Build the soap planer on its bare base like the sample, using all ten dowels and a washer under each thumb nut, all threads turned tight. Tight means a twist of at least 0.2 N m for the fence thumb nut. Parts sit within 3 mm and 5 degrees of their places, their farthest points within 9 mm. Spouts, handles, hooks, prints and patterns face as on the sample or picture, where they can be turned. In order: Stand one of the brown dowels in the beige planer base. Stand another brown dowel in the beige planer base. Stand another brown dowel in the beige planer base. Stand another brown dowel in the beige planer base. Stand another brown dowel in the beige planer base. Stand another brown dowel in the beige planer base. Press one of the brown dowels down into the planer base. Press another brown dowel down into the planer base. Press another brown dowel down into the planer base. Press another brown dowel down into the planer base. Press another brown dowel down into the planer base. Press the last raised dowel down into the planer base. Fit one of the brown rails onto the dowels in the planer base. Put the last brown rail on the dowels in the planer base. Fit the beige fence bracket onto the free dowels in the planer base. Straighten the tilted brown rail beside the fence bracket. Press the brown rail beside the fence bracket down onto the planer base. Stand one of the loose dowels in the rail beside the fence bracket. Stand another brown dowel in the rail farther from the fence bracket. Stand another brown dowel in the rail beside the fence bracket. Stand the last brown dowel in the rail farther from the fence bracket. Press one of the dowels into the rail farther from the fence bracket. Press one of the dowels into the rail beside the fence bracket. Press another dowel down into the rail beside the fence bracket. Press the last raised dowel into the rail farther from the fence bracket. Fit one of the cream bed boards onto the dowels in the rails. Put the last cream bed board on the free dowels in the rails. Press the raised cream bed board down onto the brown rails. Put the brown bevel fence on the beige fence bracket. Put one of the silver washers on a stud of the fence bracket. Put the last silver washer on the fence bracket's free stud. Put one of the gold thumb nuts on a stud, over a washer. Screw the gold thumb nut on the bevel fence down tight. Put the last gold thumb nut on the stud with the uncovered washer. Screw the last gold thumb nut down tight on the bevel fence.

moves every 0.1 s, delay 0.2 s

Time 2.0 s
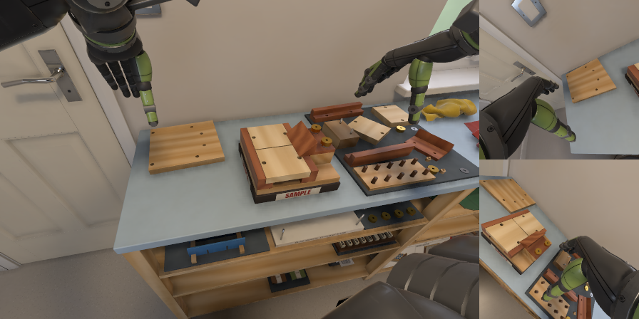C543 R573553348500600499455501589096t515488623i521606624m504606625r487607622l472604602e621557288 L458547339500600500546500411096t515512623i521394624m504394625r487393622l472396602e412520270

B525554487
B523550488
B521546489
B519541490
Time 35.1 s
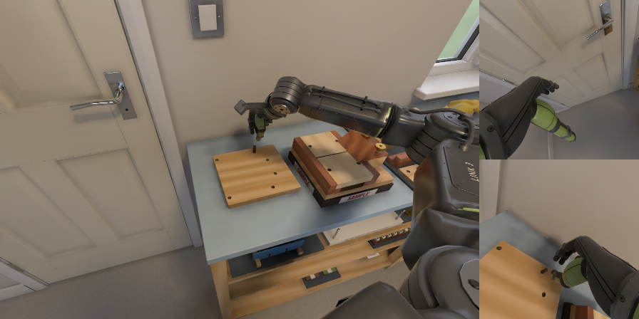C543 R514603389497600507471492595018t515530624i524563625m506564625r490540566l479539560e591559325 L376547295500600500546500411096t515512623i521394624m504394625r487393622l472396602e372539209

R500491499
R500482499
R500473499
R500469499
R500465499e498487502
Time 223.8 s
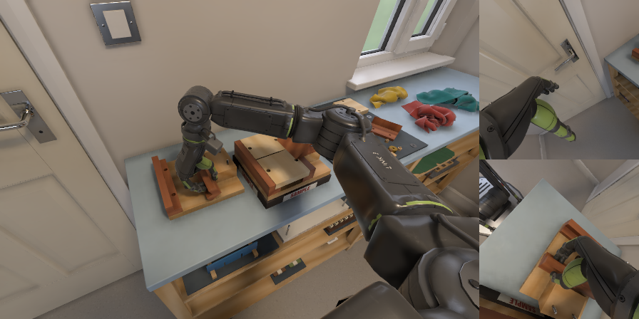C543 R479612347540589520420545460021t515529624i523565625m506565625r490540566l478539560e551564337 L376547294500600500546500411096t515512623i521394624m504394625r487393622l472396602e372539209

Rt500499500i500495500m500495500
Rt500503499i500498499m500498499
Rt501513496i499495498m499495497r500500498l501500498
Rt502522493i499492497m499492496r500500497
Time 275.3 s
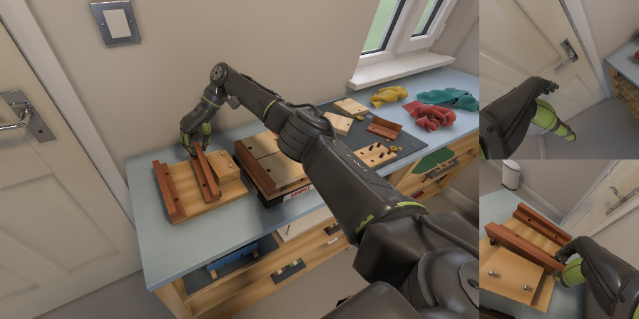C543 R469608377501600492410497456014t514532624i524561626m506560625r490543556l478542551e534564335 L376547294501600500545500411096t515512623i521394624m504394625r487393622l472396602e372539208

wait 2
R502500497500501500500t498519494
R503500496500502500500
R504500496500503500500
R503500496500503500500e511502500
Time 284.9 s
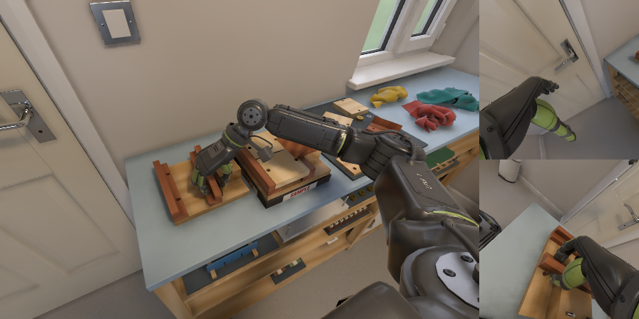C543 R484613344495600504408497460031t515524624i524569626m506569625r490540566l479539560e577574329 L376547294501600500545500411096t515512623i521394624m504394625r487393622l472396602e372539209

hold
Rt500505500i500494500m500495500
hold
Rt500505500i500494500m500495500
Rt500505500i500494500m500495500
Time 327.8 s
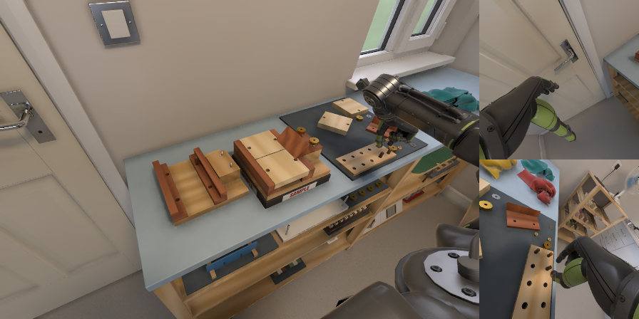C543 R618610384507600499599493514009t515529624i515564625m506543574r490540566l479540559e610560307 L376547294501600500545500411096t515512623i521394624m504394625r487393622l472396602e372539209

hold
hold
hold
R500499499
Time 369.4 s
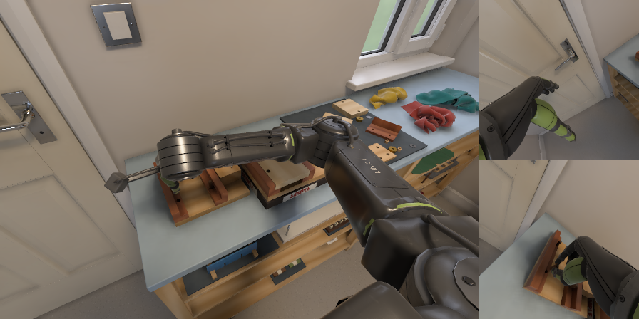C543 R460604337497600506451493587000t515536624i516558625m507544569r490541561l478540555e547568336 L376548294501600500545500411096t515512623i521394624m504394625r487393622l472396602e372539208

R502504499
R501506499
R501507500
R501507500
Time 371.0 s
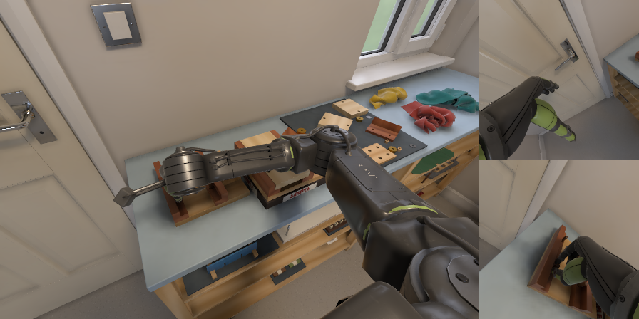C543 R460612336496600507451492587000t515536624i516558625m507544568r490541561l478540555e548573335 L376548294501600500545500411096t515512623i521394624m504394625r487393622l472396602e372539208

Rt500499500i499501500r500499501
Rt500497500i499504500
Rt500497500
hold
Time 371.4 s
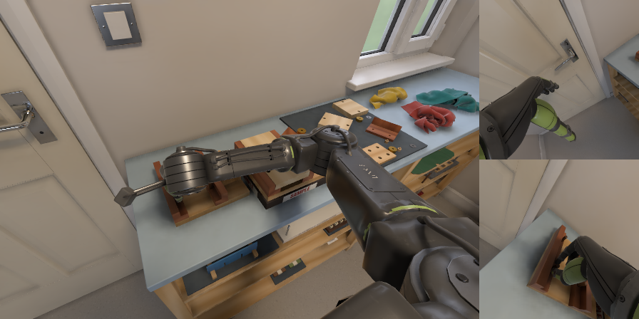C543 R461612336496600507451492587002t515535624i516559625m507544568r490540561l478540555e548573335 L376548294501600500545500411096t515512623i521394624m504394625r487393622l472396602e372539208

Rt500497500i500502500m500500502r500500502l500500502
Ri500502500l501499502
Rt500498500m500500502r500500502l501499503
Rm500500502r500500502
Rt500499500m500500502r500500502l500500502
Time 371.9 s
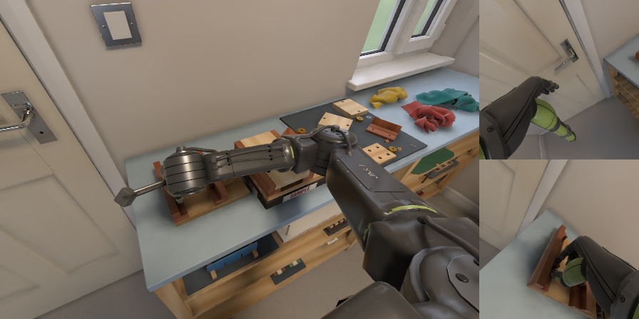C543 R461612336496600507451492587008t515531624i516563625m507544571r490540564l479539558e548573335 L376548294501600500545500411096t515512623i521394624m504394625r487393622l472396602e372539208

Ri499501500m500500502r500500502
Rl500500501
R501498500m499500502
R501495500e500493502
R501490499e499492502
R501487499
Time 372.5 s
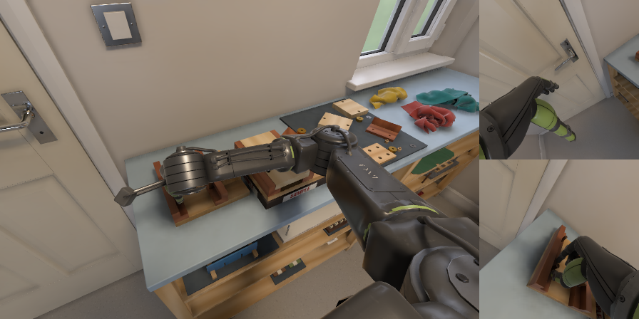C543 R460612336496600507451492587009t515530624i515564625m506544574r490540566l479539559e548572336 L376548294501600500545500411096t515512623i521394624m504394625r487393622l472396602e372539208

R501487499
R501491499
hold
R501499500
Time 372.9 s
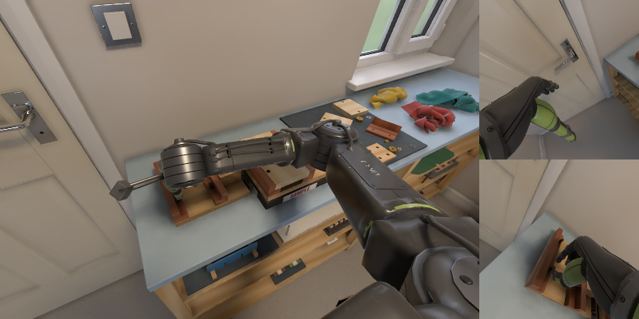C543 R460607336496600507451492587009t515530624i515564625m506544574r490540566l479539559e548570336 L376548294501600500545500411096t515512623i521394624m504394625r487393622l472396602e372539208

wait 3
Rt500498501i500502501m500499501
Rt500490502i500512502m500500511
Rt500476502i503526502m499511532
Rt500465499i507534499m498540546
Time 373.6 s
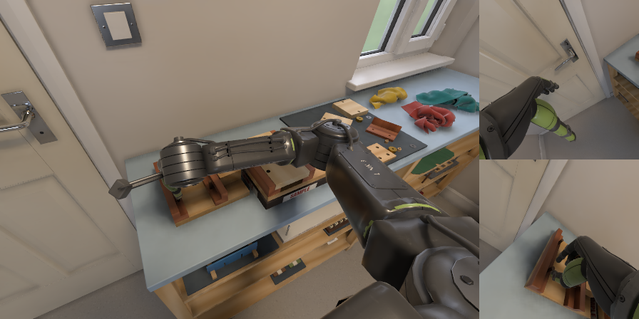C543 R460607336496600507451492587018t515524626i515572627m506543581r490540566l479539559e548570336 L376548294501600500545500411096t515512623i521394624m504394625r487393622l472396602e372539208

Rt500468497i505526497m500560537
Ri506516497m501545517
Rm502526502
Rm501510499
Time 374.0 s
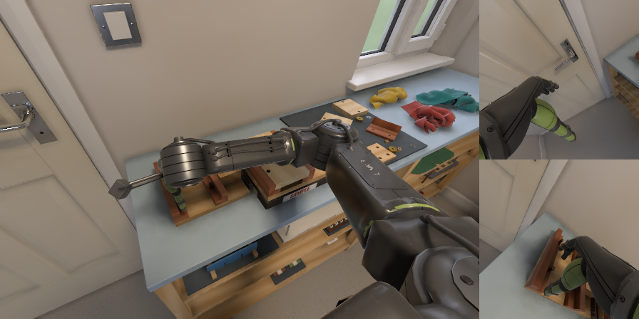C543 R460607336496600507451492587095t515490624i521603625m505597626r490540566l479539559e548570336 L376548294501600500545500411096t515512623i521394624m504394625r487393622l472396602e372539208

hold
R501497500m500502500
R501491500501500501500
R499486503502500501500
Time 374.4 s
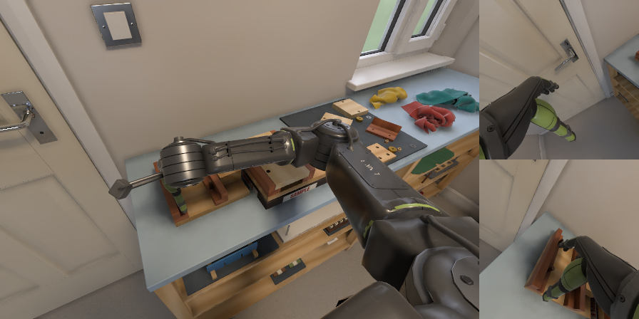C543 R460607336496600507451492587096t515488623i524606624m506606625r490540566l479539559e548570336 L376548294501600500545500411096t515512623i521394624m504394625r487393622l472396602e372539208

R496484510505500503500
R492485518508500504500
R490488522510500505500
R490492521510500505500
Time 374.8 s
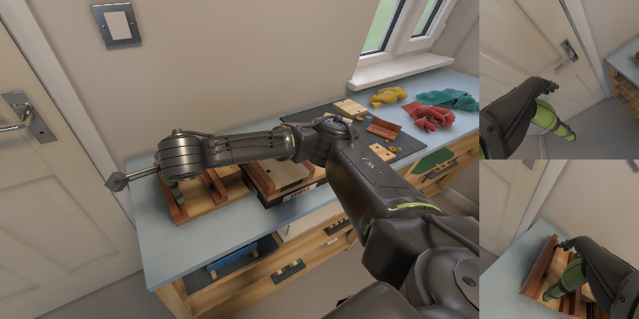C543 R458601341492599514452484586096t515488623i524606624m506606625r490540566l479539559e547568337 L376548294501600500545500411096t515512623i521394624m504394625r487393622l472396602e372539208

R493500515508500504500e499500500
R496506509505500503500
R499506504
R501505501
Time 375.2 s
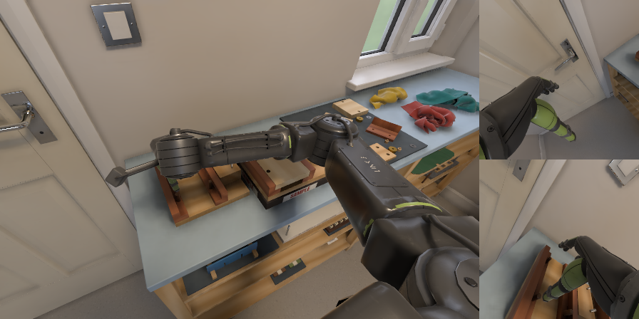C543 R454601349487596525453472584096t515488623i524606624m506606625r490540566l479539559e547568336 L376548294501600500545500411096t515512623i521394624m504394625r487393622l472396602e372539208

hold
R501500500
hold
hold
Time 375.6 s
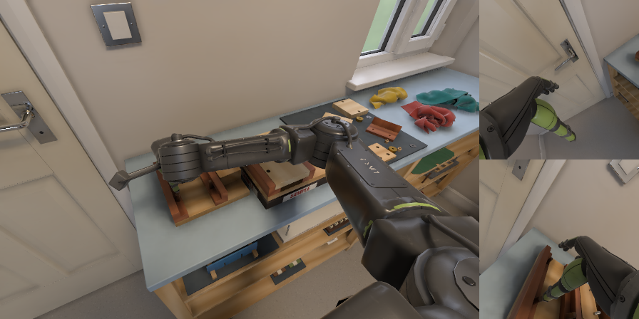C543 R454602349486596525453471584096t515488623i524606624m506606625r490540566l479539559e547569336 L376548294501600500545500411096t515512623i521394624m504394625r487393622l472396602e372539208

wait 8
R502502499
R502504499
R502505500
R501505500
R500506500500501500500
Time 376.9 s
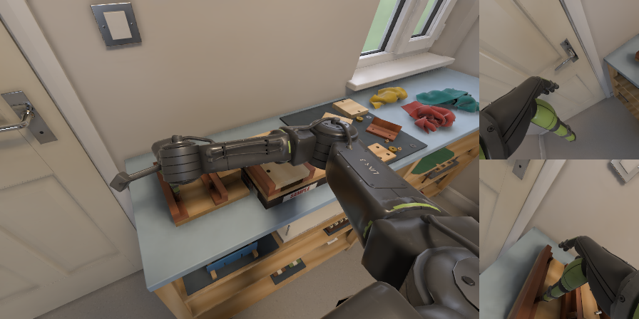C543 R454604349486596525453471584096t515488623i524606624m506606625r490540566l479539559e547570336 L376548294501600500545500411096t515512623i521394624m504394625r487393622l472396602e372539208

R499506499
R500506499
R500508499t502500500
R501509500
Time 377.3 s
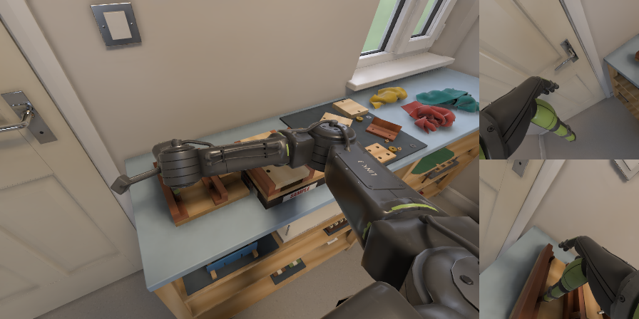C543 R453605349487596525454471584096t513488623i524606624m506606625r490540566l479539559e546571336 L376548294501600501545500411096t515512623i521394624m504394625r487393622l472396602e372539209

R501509500t503500500
R502511500501500500500t504501501
R502512500
R502513500t505501501
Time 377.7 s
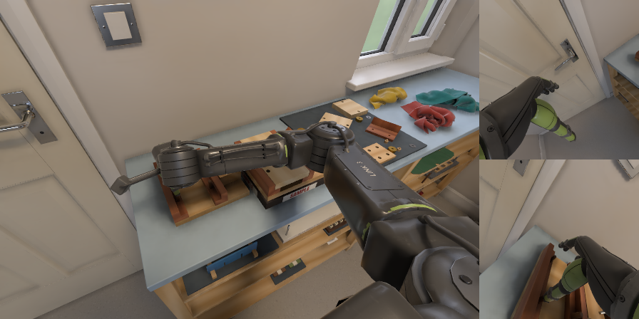C543 R453606349487596524454472584096t513487622i524606624m506606625r490540566l479539559e546571336 L376548294501600501546500411096t515512623i521394624m504394625r487393622l472396602e372539209

R502514500
R502516500
R502517500t506501500
hold
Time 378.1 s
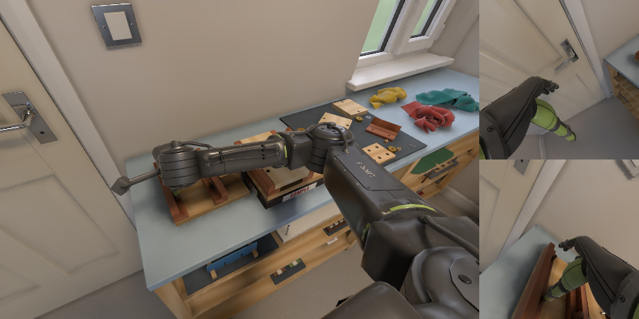C543 R453607350487596524453473584096t513488623i524606624m506606625r490540566l479539559e546572336 L376548294501600501545500411096t515512623i521394624m504394625r487393622l472396602e372539209

Rt507501501
Rt507501501
Rt508501501
hold
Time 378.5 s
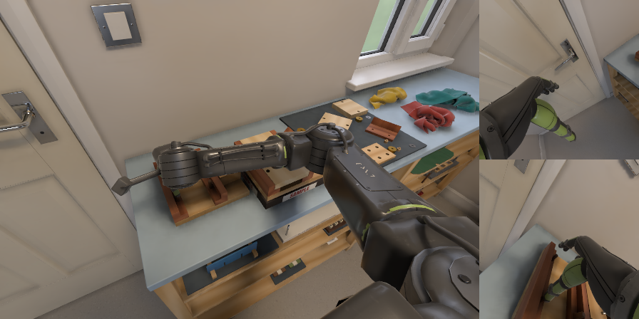C543 R453608350487596523453473584096t513488622i524606624m506606625r490540566l479539559e546572336 L376548294501600501545500411096t515512623i521394624m504394625r487393622l472396602e372539209

R502515499
R502515499t507501501
R502516499t507501501
R502517499
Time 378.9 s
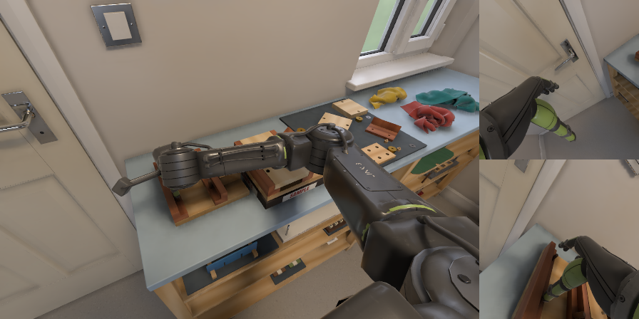C543 R453609350488596524453473584096t515487623i524606624m506606625r490540566l479539559e546572336 L376548294501600501545500411096t515512623i521394624m504394625r487393622l472396602e372539209

hold
R503515500t506502501
hold
hold
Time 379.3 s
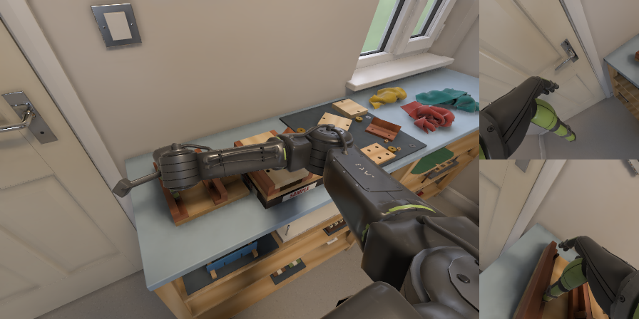C543 R453609349487596523453474584096t516487623i524606624m506606625r490540566l479539559e546573336 L376548294501600501545500411096t515512623i521394624m504394625r487393622l472396602e372539209

R503516500t505502501
R503517500t504502501
R503519501
R503520501
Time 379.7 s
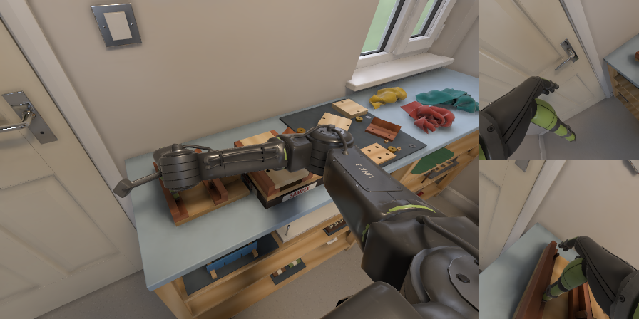C543 R453610349487596523453474584096t517488623i524606624m506606625r490540566l479539559e546573336 L376548294501600501545500411096t515512623i521394624m504394625r487393622l472396602e372539209

R503520501t503502501
R503521501
hold
R503521501
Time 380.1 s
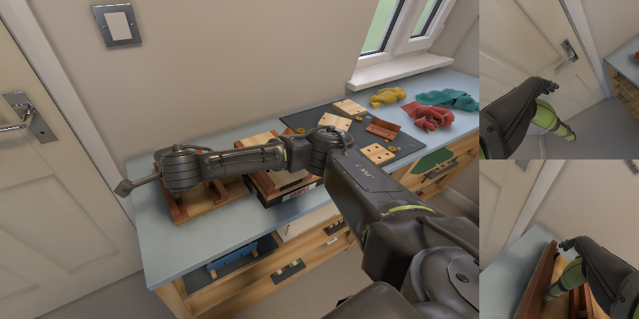C543 R453610350487597523453474585096t516487623i524606624m506606625r490540566l479539559e546573336 L376548294501600501546500411096t515512623i521394624m504394625r487393622l472396602e372539209

hold
Rt503503501
R504517501e504505499
R504512501
R503508501t502502500
R502504501
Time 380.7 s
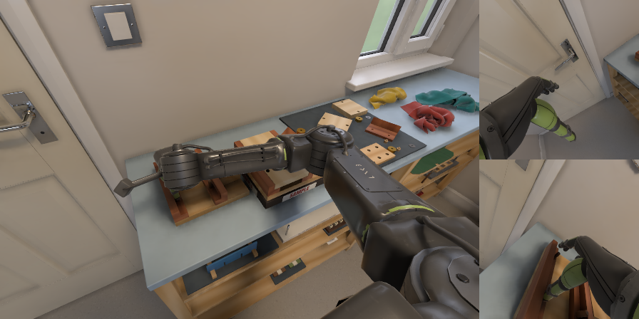C543 R453610350488597522453475585096t517488623i524606624m506606625r490540566l479539559e546572336 L376548294501600501545500411096t515512623i521394624m504394625r487393622l472396602e372539209

R502500500t501501500
R502495500t499502500
R501489500t497502500
R501484500t500500501
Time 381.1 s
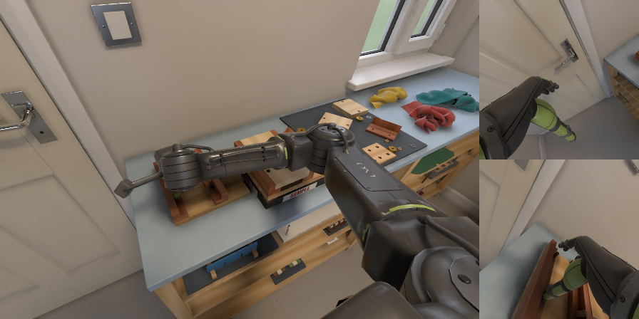C543 R454609349488596524453473584096t518489623i524606624m506606625r490540566l479539559e547572336 L376548294501600500545500411096t515512623i521394624m504394625r487393622l472396602e372539209

R501487499t499498500
hold
hold
hold
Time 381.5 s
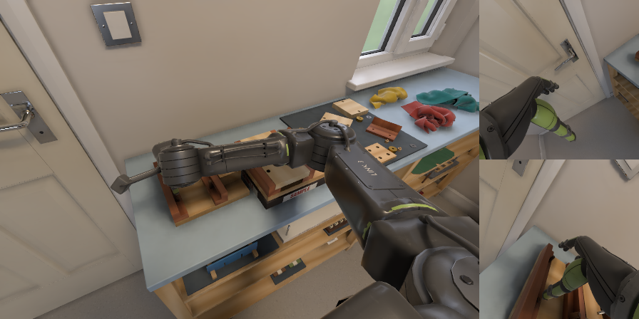C543 R454605349487596525454471584096t516489623i524606624m506606625r490540566l479539559e547570336 L376548294501600500545500411096t515512623i521394624m504394625r487393622l472396602e372539208

hold
hold
hold
R501500499
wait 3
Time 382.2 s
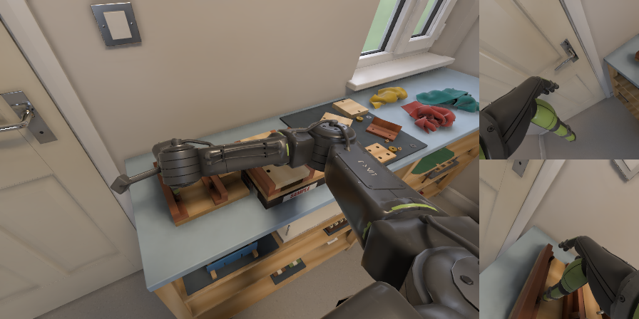C543 R454605349487596526454471584096t515488623i524606624m506606625r490540566l479539559e547570336 L376548294501600500545500411096t515512623i521394624m504394625r487393622l472396602e372539208

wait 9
R504492501
R509485503
R520484509
R531488515e532491500
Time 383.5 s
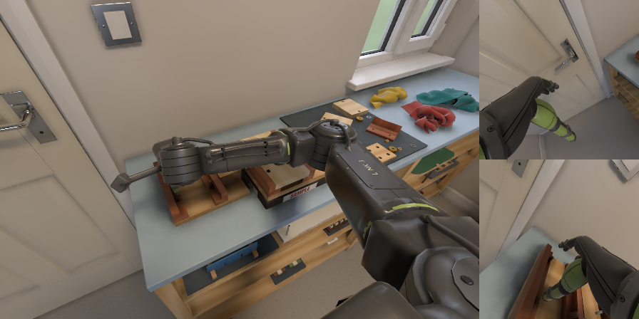C543 R455602350487596526454471584096t515488623i524606624m506606625r490540566l479539559e548569336 L376548294501600500545500411096t515512623i521394624m504394625r487393622l472396602e372539208

R537492519e540490498
R537495519
R529501515
R520507509
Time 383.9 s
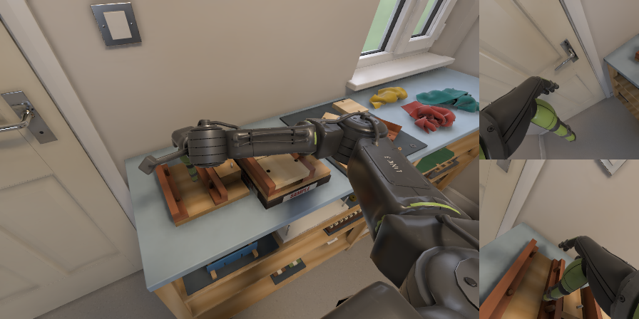C543 R469599357487596526454471584096t515488623i524606624m506606625r490540566l479539559e564566335 L376548294501600500545500411096t515512623i521394624m504394625r487393622l472396602e372539208

R510509504
R504507501
hold
hold
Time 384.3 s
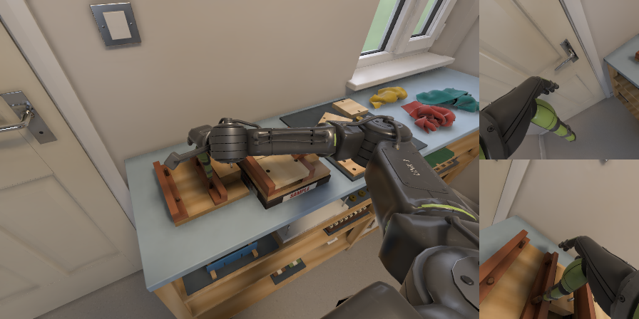C543 R474602360487596525454471584096t515488623i524606624m506606625r490540566l479539559e569567334 L376548294501600500546500411096t515512623i521394624m504394625r487393622l472396602e372539208

hold
hold
hold
R500499499
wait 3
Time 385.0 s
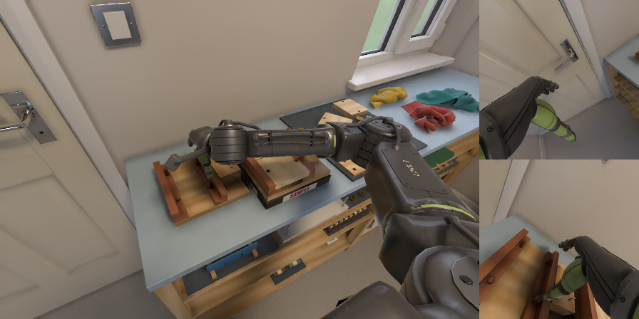C543 R474602360487596526454471584096t515488623i524606624m506606625r490540566l479539559e569567334 L376548294501600500545500411096t515512623i521394624m504394625r487393622l472396602e372539208

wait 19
R501501500
R501503500
R501505499
R501505499
R500505500
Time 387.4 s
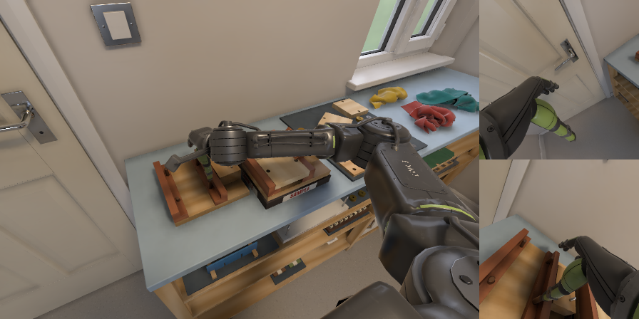C543 R474603360487596525454471584096t515488623i524606624m506606625r490540566l479539559e569568334 L376548294501600500545500411096t515512623i521394624m504394625r487393622l472396602e372539208

R500506500
R500507500
R500508500
R501509501
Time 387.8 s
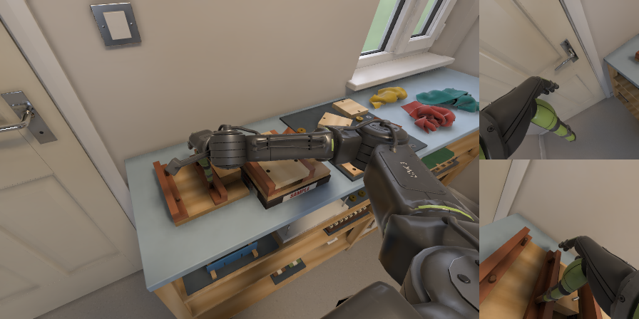C543 R473606360487596525454471584096t514487622i524606624m506606625r490540566l479539559e569569334 L376548294501600501545500411096t515512623i521394624m504394625r487393622l472396602e372539209

R501511501
R502512500t502502501
R502513500
R502515500t503502501
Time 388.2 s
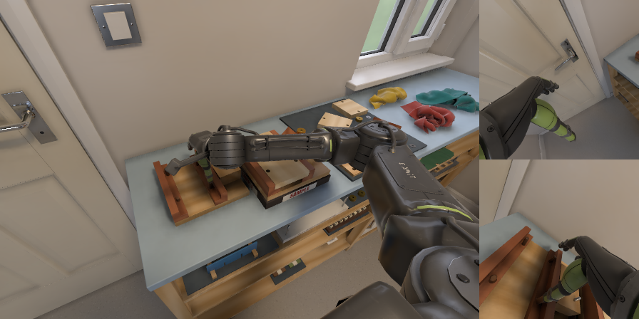C543 R473606361487596525454472584096t513486622i524606624m506606625r490540566l479539559e568569334 L376548294501600501546500411096t515512623i521394624m504394625r487393622l472396602e372539209

R502516500t504502500
R502518500t504503500
R502519501502500501500t505503500
Rt507503501e503505498
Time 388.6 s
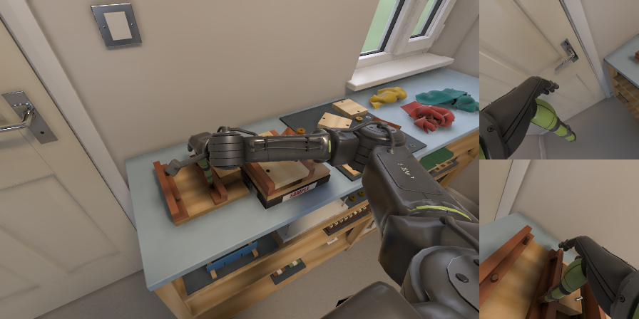C543 R473608361487596524453473584096t512487622i524606624m506606625r490540566l479539559e568570334 L376548294501600501545500411096t515512623i521394624m504394625r487393622l472396602e372539209

Rt508504502
hold
hold
R502515501t507505501
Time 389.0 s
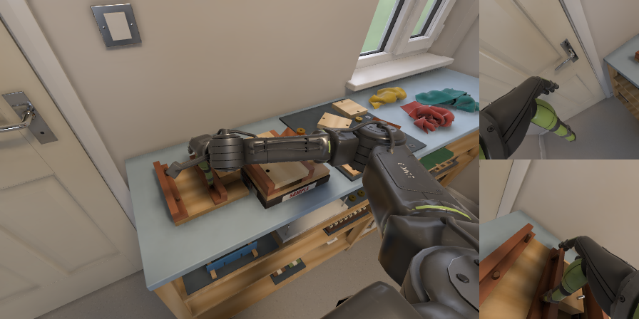C543 R473609361488596523453473584096t513487622i524606624m506606625r490540566l479539559e568570334 L376548294501600501545500411096t515512623i521394624m504394625r487393622l472396602e372539209

R502517501t507504501
R501518501t507504501
R501519502
R501519502t507504501
